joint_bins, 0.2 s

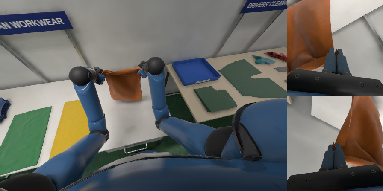R joints -13 28 130 -4 -111 -31, 588 -112 1219, 71 10 -69, -49 78 -39, 6. L joints -8 27 130 0 -111 -34, 591 138 1219, 71 -11 -69, 51 76 40, 8. Torso joints 737. Base. Head -12 55. Camera 101 -15 1652, 56 -12 -82, -21 -98 0

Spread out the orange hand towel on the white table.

128 129 128 128 127 128 17 128 129 128 128 127 128 22 142 128 128 128 128 128
